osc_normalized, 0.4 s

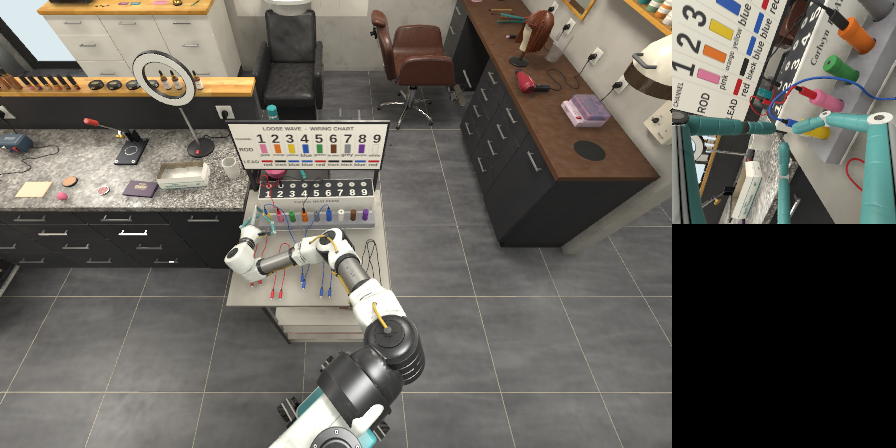R 769 -291 1021, 64 -70 -32, -15 29 -94, 24, tips 0 -18 168, 16 10 167, -16 9 167. Base. Head -42 57. Camera 29 -52 2043, 40 -35 -85, -66 -75 0

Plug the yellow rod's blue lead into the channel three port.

[-0.368, 0.012, 0.008, 0.105, 0.374, 0.149, 0.72, 0.000, 0.000, 0.000, 0.000, 0.000, 0.000, 0.000, 0.000, 0.000, 0.000, 0.000, 0.000, 0.000, 0.000]
